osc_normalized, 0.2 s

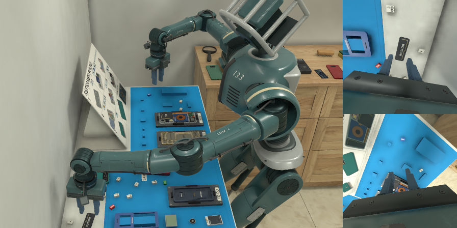R 367 -337 130, 0 0 -100, -71 -71 0, 30. L 620 319 38, 0 -1 -100, 98 -19 0, 38. Base. Camera 461 1214 1032, -8 -82 -57, -100 8 3

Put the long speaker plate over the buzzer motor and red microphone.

[0.000, 0.000, 0.000, 0.000, 0.000, 0.000, 0.45, 0.003, -0.008, -0.013, 0.000, 0.000, 0.000, 0.32, 0.000, 0.000, 0.000]
